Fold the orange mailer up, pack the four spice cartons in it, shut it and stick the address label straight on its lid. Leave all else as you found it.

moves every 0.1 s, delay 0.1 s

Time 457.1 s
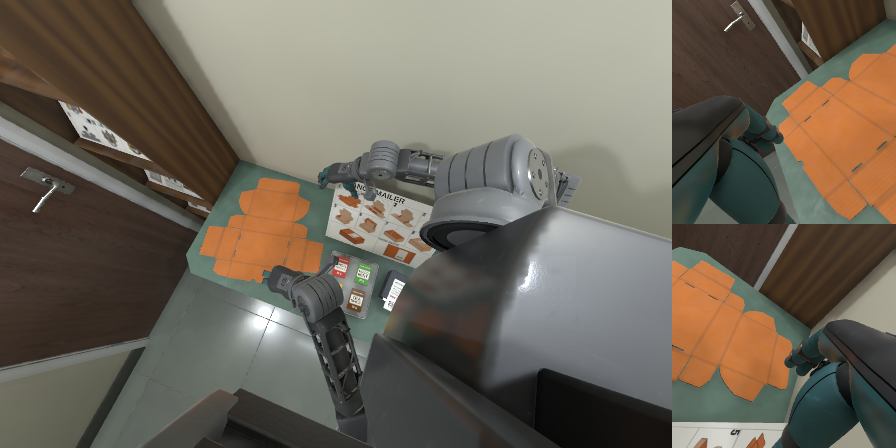C572 R501670330501600499406501533096t515488623i521606624m504606625r487607622e612617304 L467669260499600499594500467096t515512623i521394624m504394625r487393622e515652170 E430572

hold
R500497500 L500497500
R500490500e500491500 L500490500e500491500
R500482500e500482500 L500481501e500482500
R500477500e500477500 L500477501e500477501
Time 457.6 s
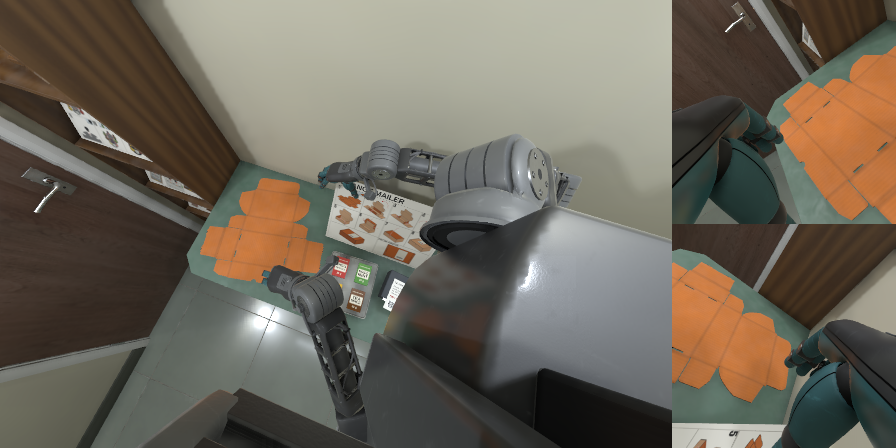C572 R501668330501600499406501533096t515488623i521606624m504606625r487607622e612617304 L467667260499600499594500467096t515512623i521394624m504394625r487393622e515652170 E430572

R500477500e500478500 L500477500e500478501
R500480500e500479500 L500480499e500479499
R500487500e500484500 L500487500e500483498
R500496500
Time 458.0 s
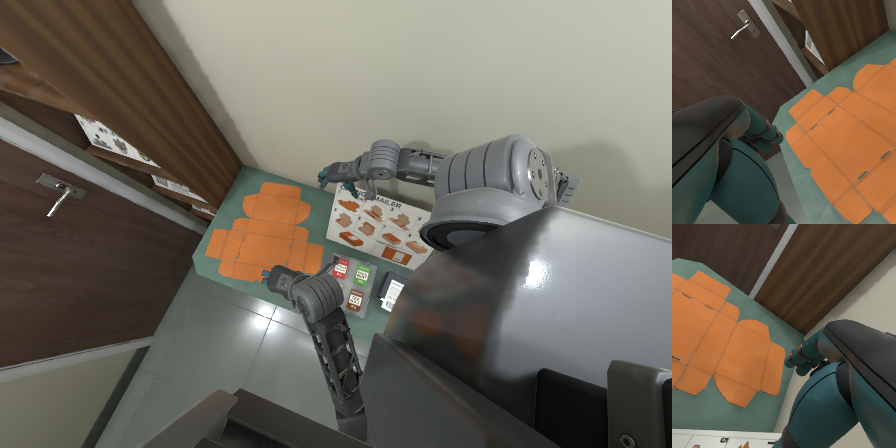C572 R504660334501600499406501534096t515488623i521606624m504606625r487607622e615609306 L469659264499600500594501466096t515512623i521394624m504394625r487393622e516644173 E430572

L500500500
hold
hold
hold
R496505489500499501500 L499505492500501501500
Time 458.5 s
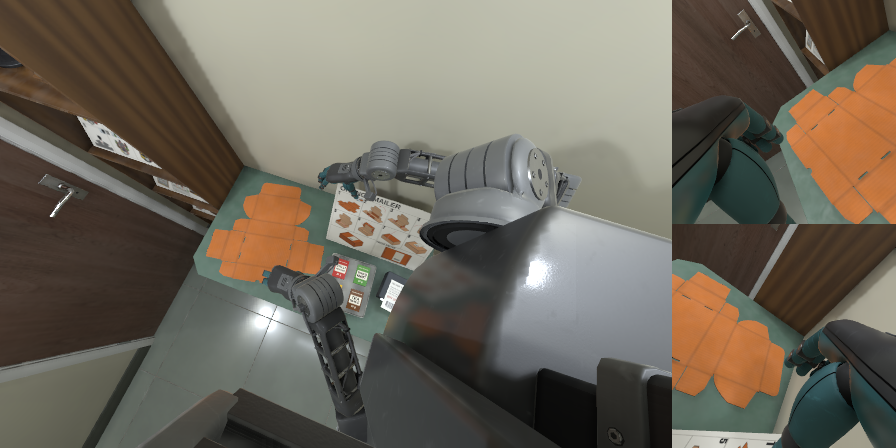C572 R502665332501600499406501535096t515488623i521606624m504606625r487607622e613612304 L467664262499600499594500465096t515512623i521394624m504394625r487393622e514647172 E430572

R492511477500497501500 L498512483501503501500
R488517465500496502500 L497519473501504501500e494499461
R486520460501495503500 L496522470501505502500e490497454
R485522456501495503500 L495523468501505503500e492493452
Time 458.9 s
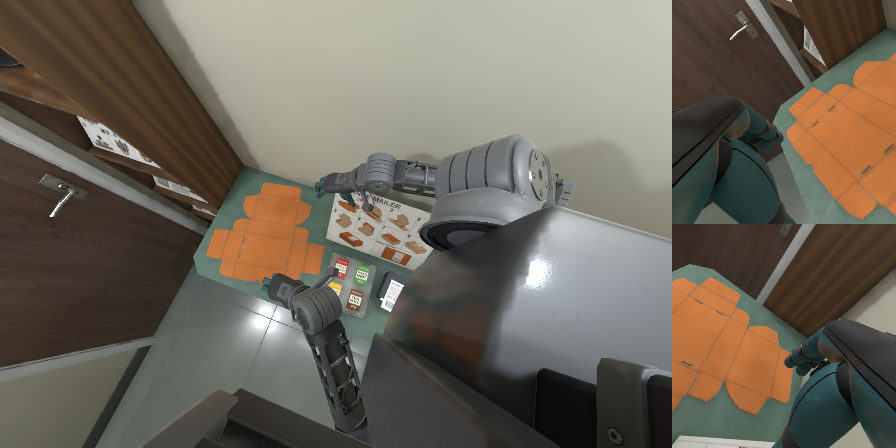C572 R499669324499600500405499531096t515488623i521606624m504606625r487607622e611615300 L466668256498600500592502462096t515512623i521394624m504394625r487393622e513647162 E430572

R484522455501495503500 L496523468502505502500e495490453
R484522456500495503500 L496523468502505502500
R485522456500494503500 L495523467501505502500
R485522456501494503500 L496523468501505502500
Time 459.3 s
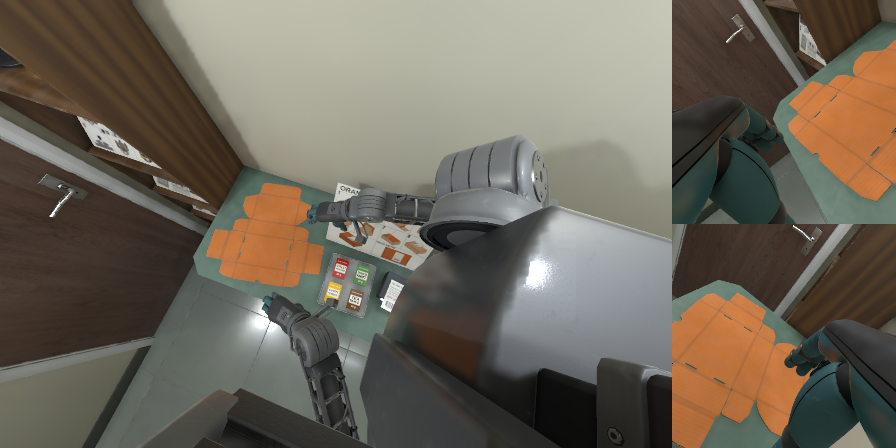C572 R492679305495600501403495524096t515488623i521606624m504606625r487607622e608622290 L464678243494600503589506455096t515512623i521394624m504394625r487393622e510643142 E430572

R485522457501495503500 L496523468501505502500
R485522456500495503500e488511488 L496523468502505502500
R485521457500495503500e488511500 L496522469502505502500
R487518464500495502500e488510504 L497519474501504502500
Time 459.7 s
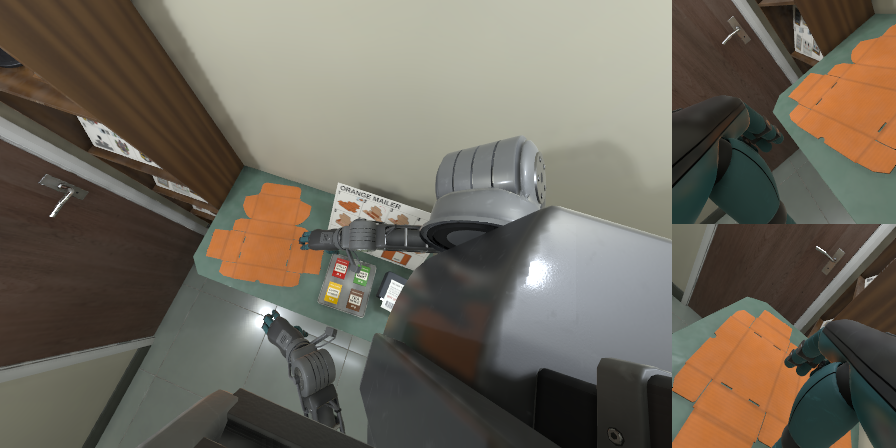C572 R485688286491600501402490516096t515488623i521606624m504606625r487607622e603627281 L462688229492600505585510448096t515512623i521394624m504394625r487393622e508635125 E430572

R490514472500496502500e490508503 L497515479501503502500
R495508485e494505503 L499509489
L500503496500501500500
hold
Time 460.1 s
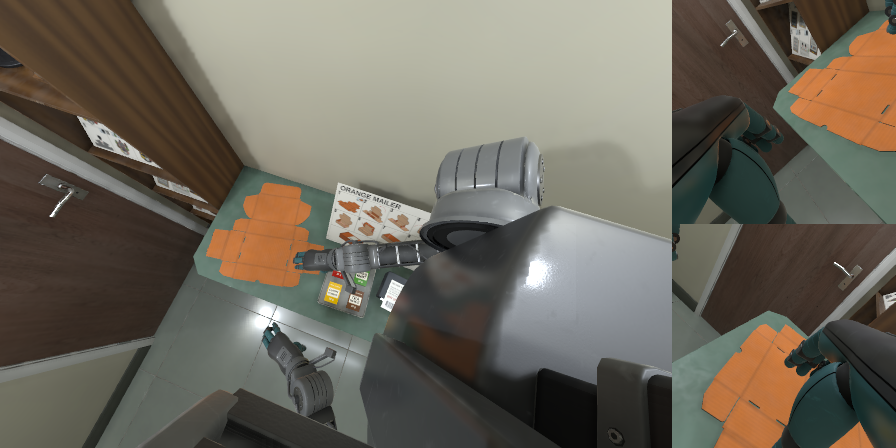C572 R481694274488599501401488511096t515488623i521606624m504606625r487607622e599630282 L461694220490599507582513444096t515512623i521394624m504394625r487393622e506629116 E430572

hold
hold
B503500496
B508500488
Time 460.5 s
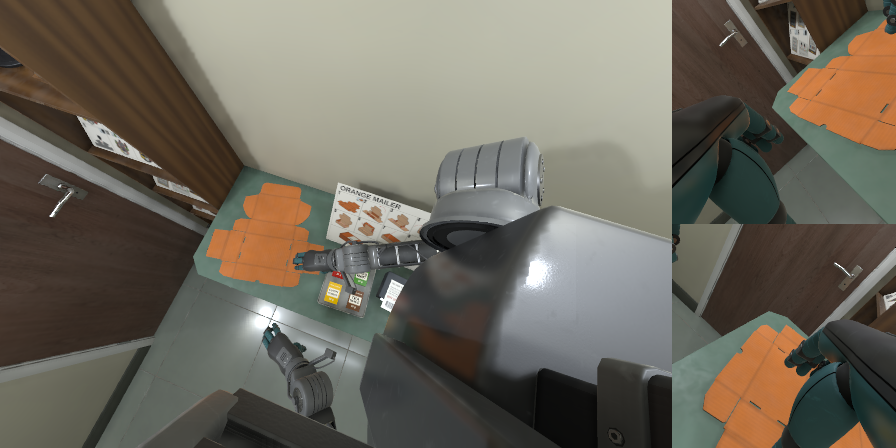C572 R481694274488599501401488511096t515488623i521606624m504606625r487607622e599630282 L461694220490599507582512444096t515512623i521394624m504394625r487393622e506629116 E430572

B514500479
B521500470
B527501462
B533502455
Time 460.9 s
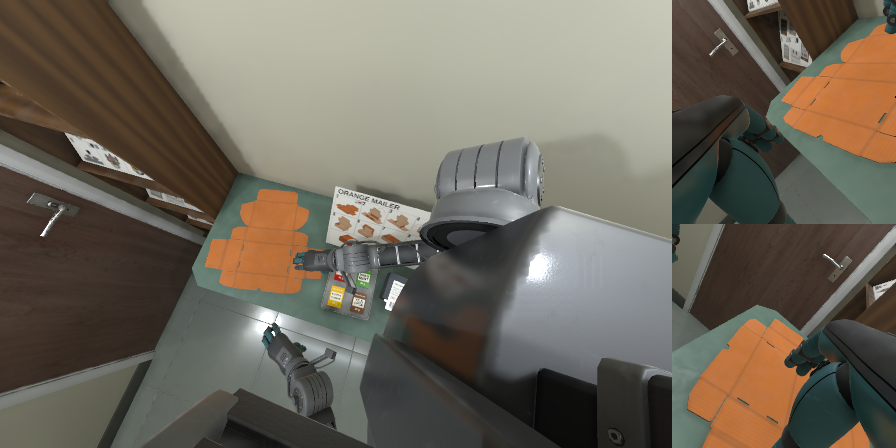C572 R482694274488599501401488511096t515488623i521606624m504606625r487607622e601630282 L462694221490599507582512443096t515512623i521394624m504394625r487393622e509629115 E430572

B538503448
B543505441
B548508435
B553512430
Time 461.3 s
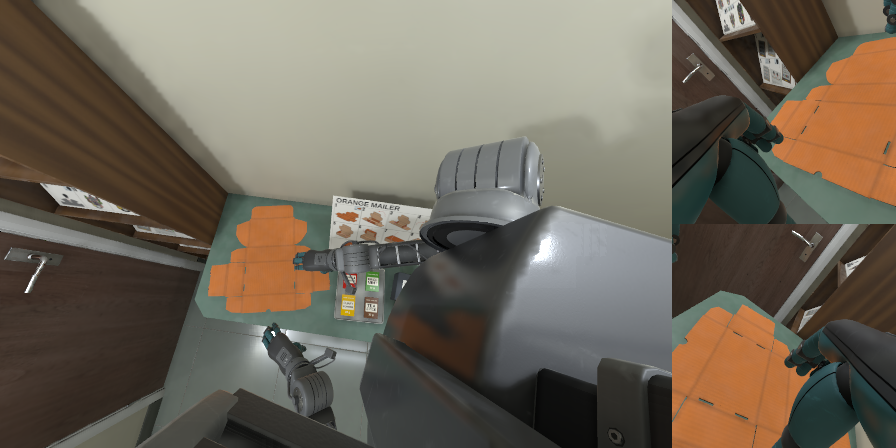C572 R478695275488599501401488512096t515488623i521606624m504606625r487607622e597631283 L457695221490599507581512443096t515512623i521394624m504394625r487393622e506630116 E430572

B557515425
B560519421
B561524419
B561528417
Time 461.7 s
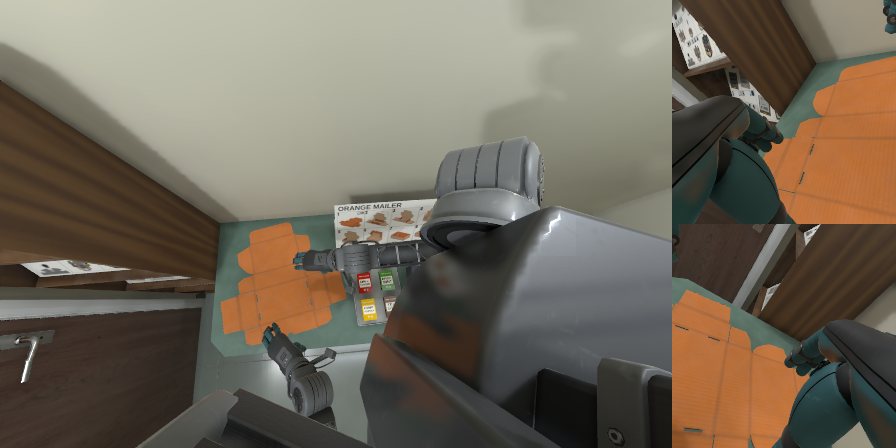C571 R479692275488599501402488512096t515488623i521606624m504606625r487607622e598628284 L458692222490599507581512443096t515512623i521394624m504394625r487393622e508627116 E430572

B560532416
B558536416
B555538417
B550540419
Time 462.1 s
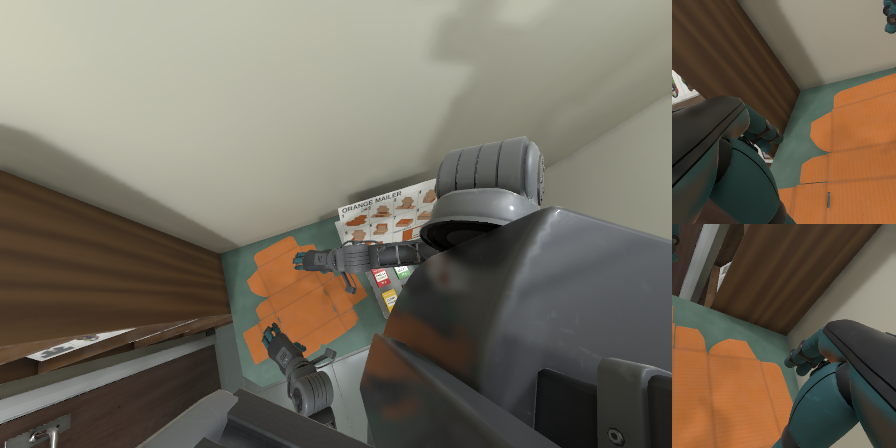C571 R483693276488599501402488513096t515488623i521606624m504606625r487607622e603630286 L462694223490599507581512442096t515512623i521394624m504394625r487393622e512628118 E430572

L500500501 B545542422
B540542426
B536541430
B530539435
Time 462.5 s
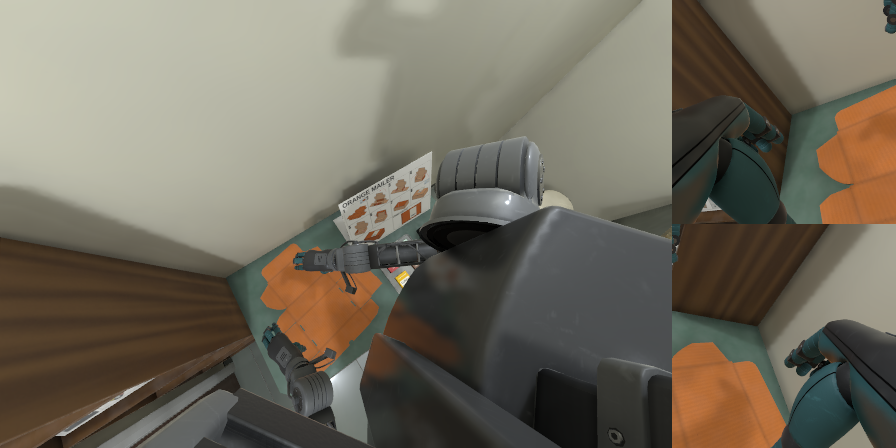C572 R481694275488599501402488512096t515488623i521606624m504606625r487607622e600630285 L460694221490599507581512443096t515512623i521394624m504394625r487393622e509629118 E430572

B525536441
B520531448
B515527455
B511523463
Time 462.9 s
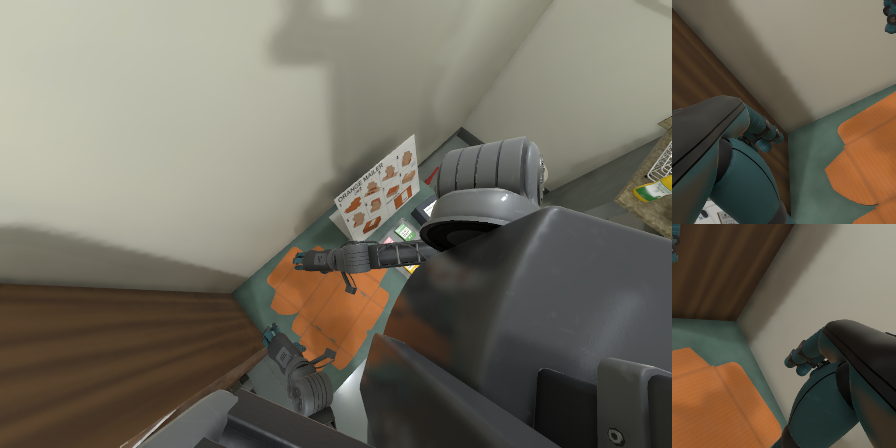C572 R480692271488599501401488511096t515488623i521606624m504606625r487607622e599629282 L460693218490599507582512444096t515512623i521394624m504394625r487393622e509628114 E430572

B509518471
B506513480
B503508488
hold
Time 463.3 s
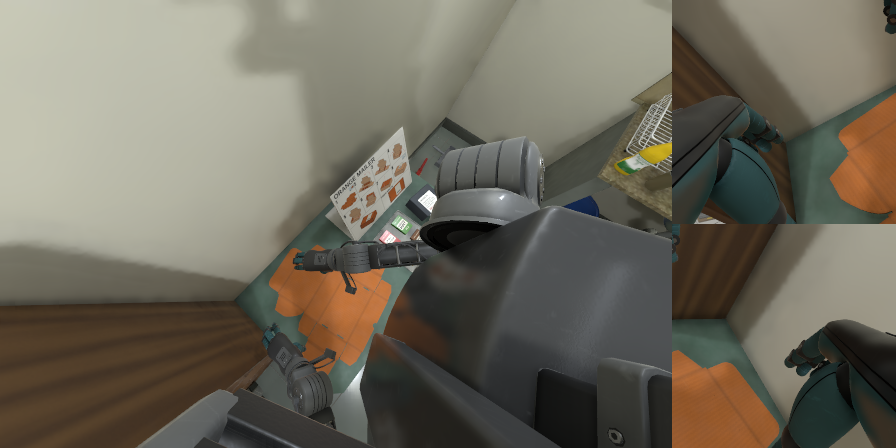C572 R479693274488599501401488509096t515488623i521606624m504606625r487607622e598630284 L460694220490599507583512445096t515512623i521394624m504394625r487393622e507629117 E430572

hold
hold
hold
hold
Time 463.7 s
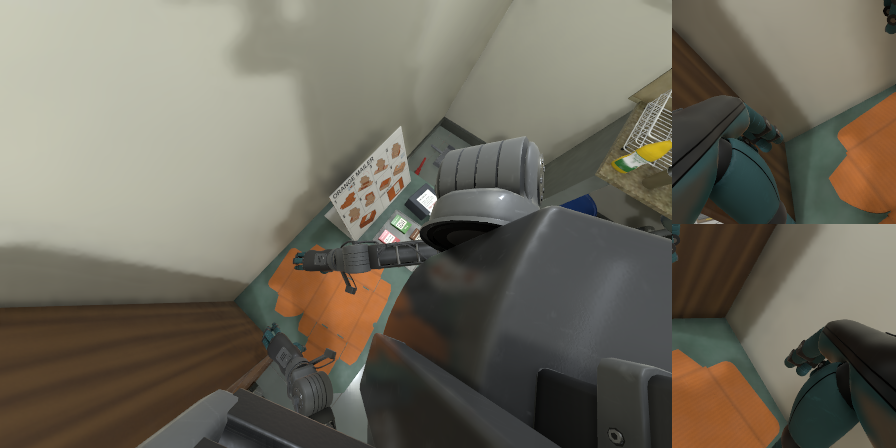C572 R480693274488599501401488509096t515488623i521606624m504606625r487607622e597630284 L461694220490599507583512445096t515512623i521394624m504394625r487393622e507628117 E430572

hold
hold
Le488498498
Le474495496
Le466494496
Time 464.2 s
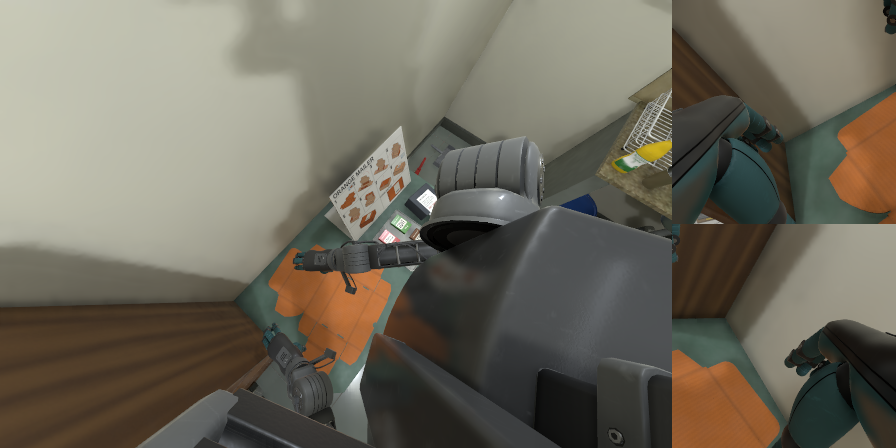C572 R480693274488599501401488509096t515488623i521606624m504606625r487607622e597630284 L461694220490599507583512445096t515512623i521394624m504394625r487393622e505628116 E430572

L500500500e466493497
Le467492499
Le468492500
Le469492502
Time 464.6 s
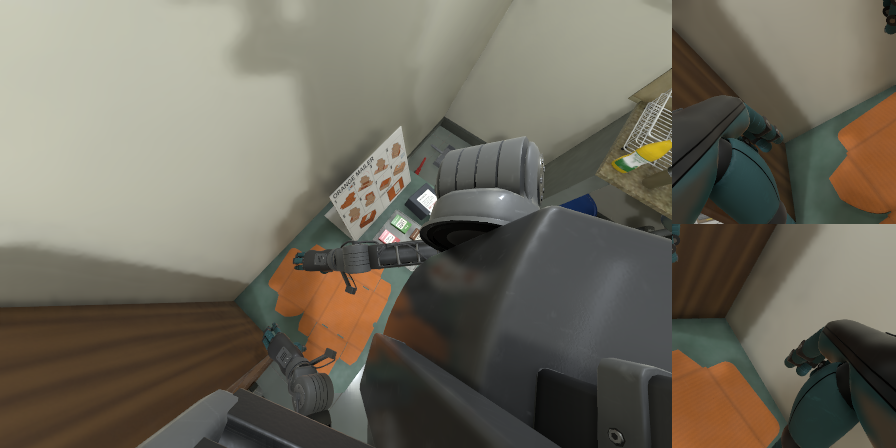C572 R480693274488599501401488509096t515488623i521606624m504606625r487607622e597630284 L461694220490599507583512445096t515512623i521394624m504394625r487393622e492625115 E430572

Le471492503
Le472491504
Le472491505
Le473491507
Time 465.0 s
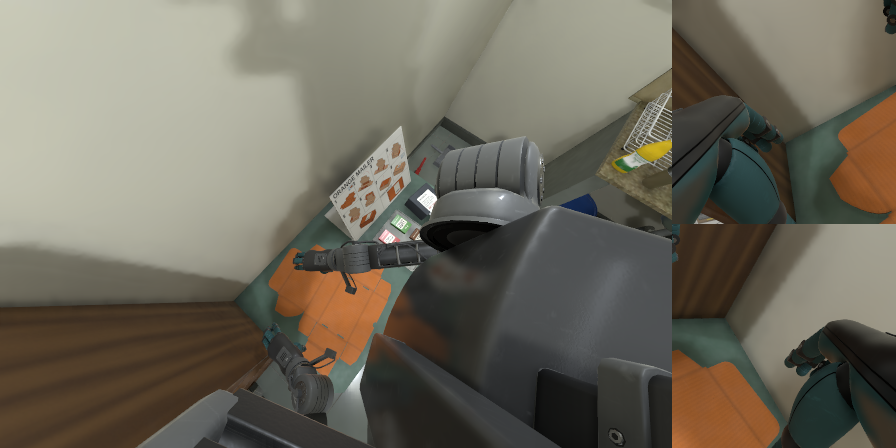C572 R480693274488599501401488509096t515488623i521606624m504606625r487607622e598630284 L461694220490599507583512446096t515512623i521394624m504394625r487393622e479622116 E430572

Le474491507
L500500500500501500500e475490509
Le475490510
Le475490511
